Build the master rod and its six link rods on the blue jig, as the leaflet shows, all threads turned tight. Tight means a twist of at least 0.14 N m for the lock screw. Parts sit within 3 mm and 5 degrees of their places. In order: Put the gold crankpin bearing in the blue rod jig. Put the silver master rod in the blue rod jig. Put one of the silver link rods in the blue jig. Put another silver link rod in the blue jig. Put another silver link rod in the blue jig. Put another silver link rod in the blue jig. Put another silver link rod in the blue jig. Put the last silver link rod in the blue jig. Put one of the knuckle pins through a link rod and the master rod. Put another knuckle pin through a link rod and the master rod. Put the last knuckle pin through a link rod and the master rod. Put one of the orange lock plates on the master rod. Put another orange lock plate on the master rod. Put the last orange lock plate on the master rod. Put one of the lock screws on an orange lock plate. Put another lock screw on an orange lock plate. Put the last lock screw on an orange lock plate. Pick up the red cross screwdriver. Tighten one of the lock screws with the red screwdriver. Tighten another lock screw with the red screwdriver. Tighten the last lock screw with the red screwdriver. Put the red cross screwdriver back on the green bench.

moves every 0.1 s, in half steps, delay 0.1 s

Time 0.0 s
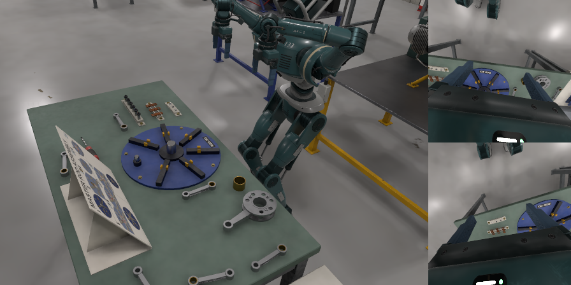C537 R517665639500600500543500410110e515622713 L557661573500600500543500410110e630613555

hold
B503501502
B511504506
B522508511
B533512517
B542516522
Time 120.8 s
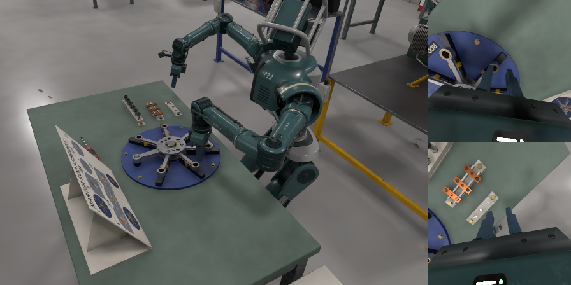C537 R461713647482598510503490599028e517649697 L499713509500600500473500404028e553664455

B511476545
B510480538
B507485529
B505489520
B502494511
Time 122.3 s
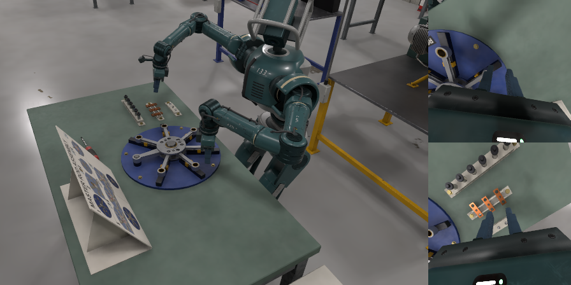C537 R440713633480598506483490598028e489649694 L506713505500600500494500400028e568664463

E364505
E359505
E368504
E389504
E421503
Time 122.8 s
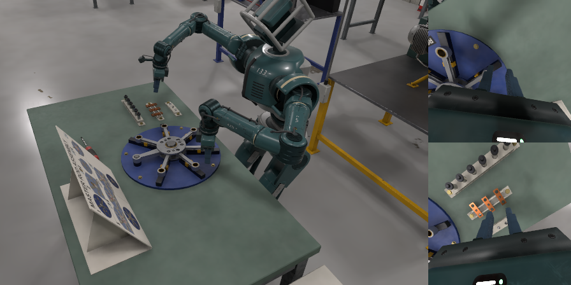C537 R440713633480598506483490598028e489649694 L506713505500600500494500400028e568664463

hold
hold
hold
hold
hold
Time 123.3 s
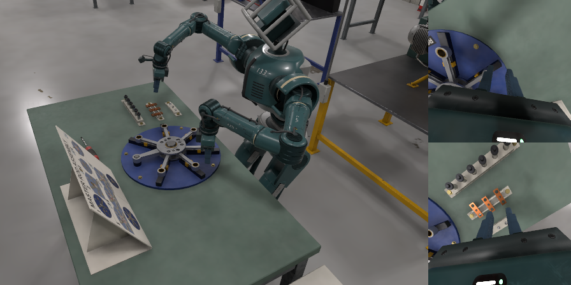C537 R440713633480598506483490598028e489649694 L506713505500600500494500400028e568664463

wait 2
R491502482499498496492 L507498481
R478506460497496491500 L514494458
R464510432498494488500 L523490431
R452512414496492485500 L530488409
R449514407494492483500 L534486396
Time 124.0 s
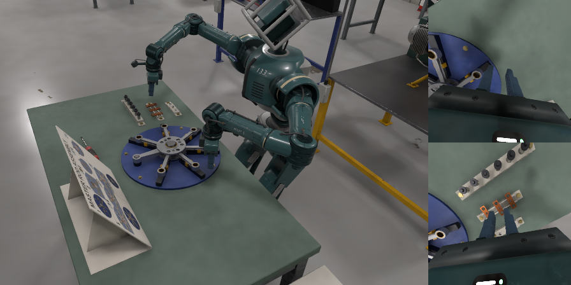C537 R434715622488599504479494597020e483648685 L510712494500600500494500400028e575664462

R454514416494492483500 L534486396
R464518432496494487500 L533486402
R471520449497496493500 L530488411
R482520469498498498500 L525490429
R490516484 L521492444
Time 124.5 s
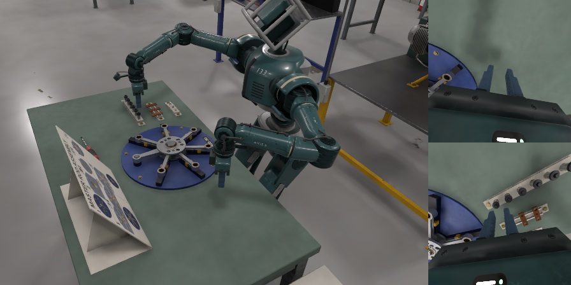C537 R424719603500600500473500596020e472652661 L519708468500600501494501400028e592664461

R495508495 L512494463
R498502500 L508496477
hold
L500500498
hold
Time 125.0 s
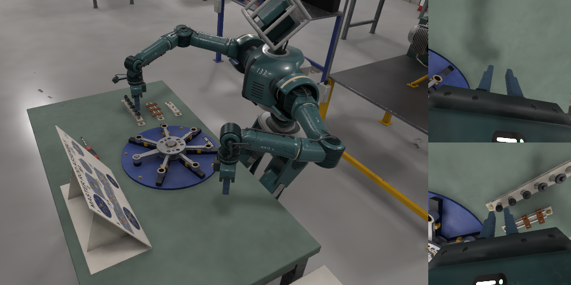C537 R423721602500600500473500596020e471654659 L521707461500600500494500400028e596664461

hold
L500500500
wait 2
R500516500
R500530498
R502532498
R500524498
hold
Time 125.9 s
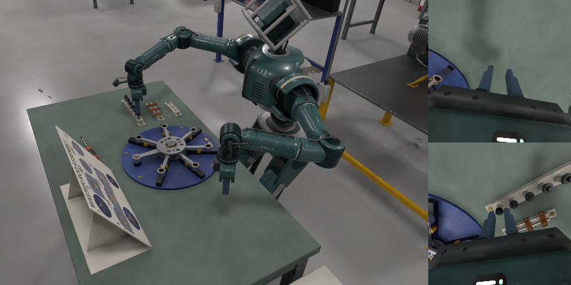C537 R424726602500600500473500596020e471656658 L521707461500600500494500400028e596664461

R500504500
R502500500500500498480
hold
R500500500
hold
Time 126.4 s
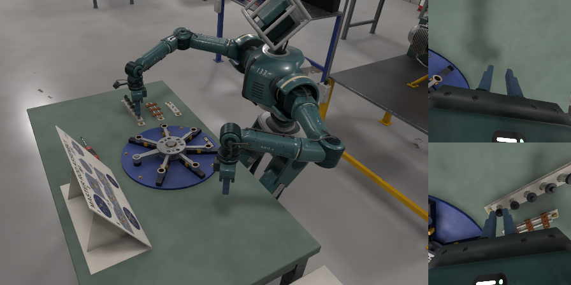C537 R424727602501600500473500596011e471657658 L521707461500600500494500400028e596664461

hold
hold
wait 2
R500476500
R500448498
R507424491e506458499
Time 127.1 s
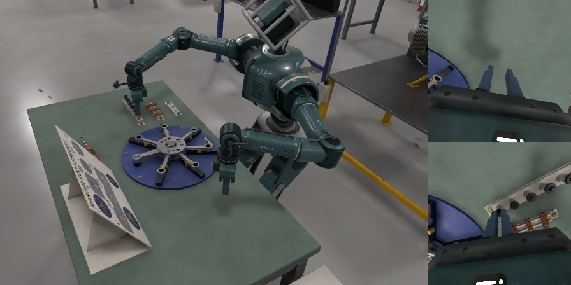C537 R424726602501600500473500596008e471656658 L521707461500600500494500400028e596664461

R520414477
R542426448
R563454420
R573478406
R579492403500500502500
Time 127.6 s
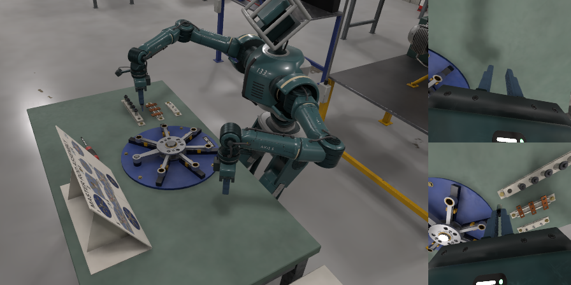C537 R432707591500600500473500596008e472646654 L521707461500600500494500400028e596664461

R582500401
R580502401
R575502404e508490422
R572504410e511492425
R560512426e512498437
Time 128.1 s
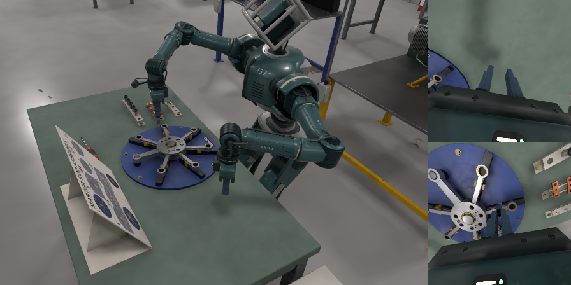C537 R454707565499600500473499596008e474643637 L521707461500600500494500400028e595664461

R545520446
R525524469
R510522487
R500514498
R500504500
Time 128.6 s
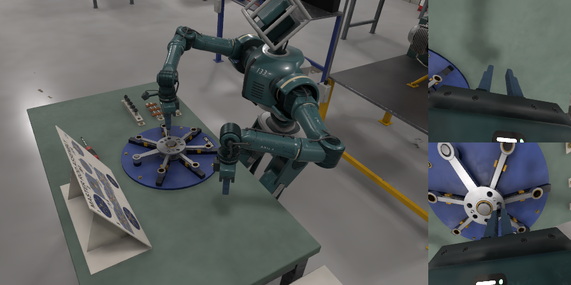C537 R465711552500600500473500596008e475644625 L521707461500600500494500400028e595664461

hold
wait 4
R500502500
R502506500500498500500
R502508500
R500510500
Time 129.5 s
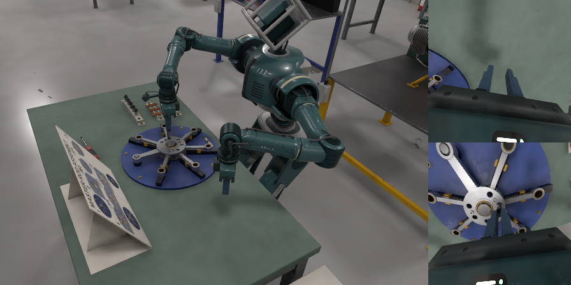C537 R465712552500600500473500596008e475644625 L521707461500600500494500400028e596664461

R500512500
R500512500
R500510500
R500510500
R500512500
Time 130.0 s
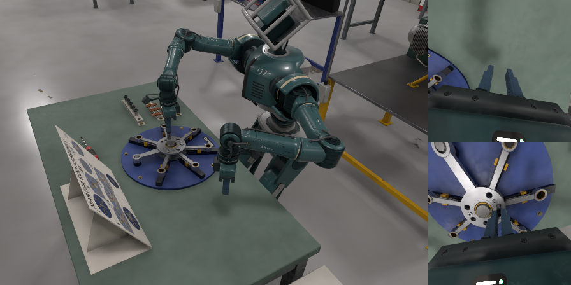C537 R465715552500600500472500596008e475646625 L521707461500600500494500400028e596664461

R500512500
R500510500
R500512500
R500512500
R500512500
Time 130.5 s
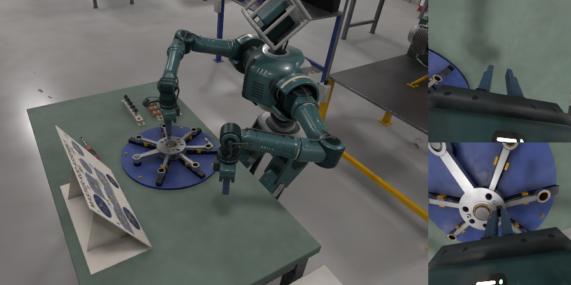C537 R465719552500600500472500596008e475648625 L521707461500600500494500400028e596664461

R500510500
R500510500
R500510500
R500512500
R500512500
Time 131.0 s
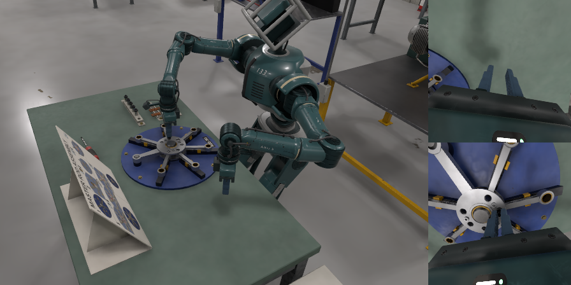C537 R465722552500600500472500596008e474649624 L521707461500600500494500400028e596664461

R500508500
R500504500
hold
hold
R500502500500500500512
hold
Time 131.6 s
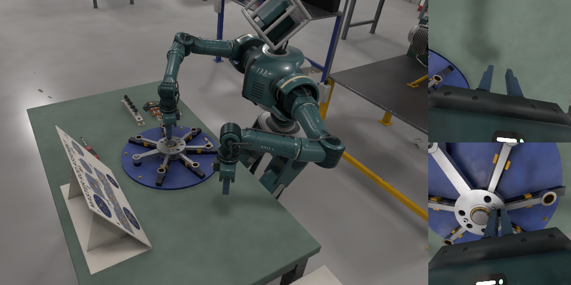C537 R465723552500600500472500596008e474650624 L521707461500600500494500400028e596664461

hold
hold
hold
hold
R497478504
R490460513
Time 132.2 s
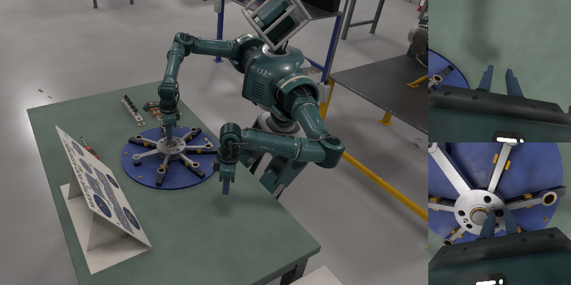C537 R465723552500600500472500596020e474650624 L521707461500600500494500400028e596664461

R465466545
R440482576
R427494594500500498500
R427500596
R427502594
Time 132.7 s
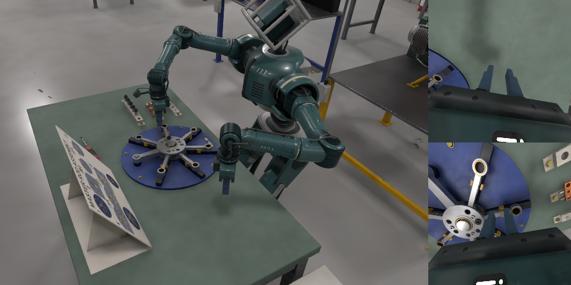C537 R452717569500600500472500596020e472647638 L521707461500600500494500400028e596664461

R427502594500502500500
R427502594
R427502594
R430502590502500500500e506502541
R435502583
